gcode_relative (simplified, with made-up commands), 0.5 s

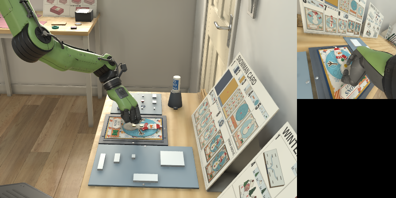R 271 -541 20, 11 -5 -99, -32 -95 2, 8, tips 18 30 106, 18 64 108, 6 43 74, -10 40 66. Base. Camera -601 -1145 645, 76 47 -45, 53 -85 2

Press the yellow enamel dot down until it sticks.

G91 G1 X2.7 Y-0.4 Z-15.0 A1.3 B1.0 C-1.3 S8.4
